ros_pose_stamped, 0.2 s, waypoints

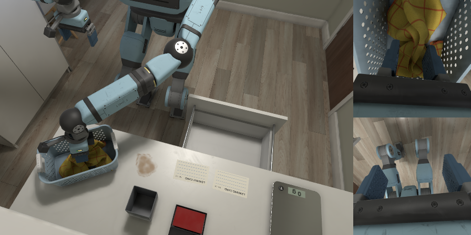R 471 -132 1077, 0 0 -100, 0 -100 0, 94. L 817 -19 885, 22 -8 -97, -80 -58 -14, 40. Camera 1034 361 1659, -50 -11 -86, -26 96 3
right_pose: {position: {x: 0.4712, y: -0.1322, z: 1.0773}, orientation: {x: -1.000, y: 0.000, z: 0.000, w: 0.000}}
right_gripper: {position: 0.0940}
left_pose: {position: {x: 0.8168, y: -0.0190, z: 0.8845}, orientation: {x: -0.880, y: 0.459, z: -0.120, w: 0.015}}
left_gripper: {position: 0.0404}

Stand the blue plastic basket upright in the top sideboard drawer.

right_pose: {position: {x: 0.4705, y: -0.1319, z: 1.0774}, orientation: {x: -1.000, y: 0.000, z: 0.000, w: 0.000}}
left_pose: {position: {x: 0.7931, y: -0.0461, z: 0.9445}, orientation: {x: -0.884, y: 0.460, z: -0.063, w: 0.048}}
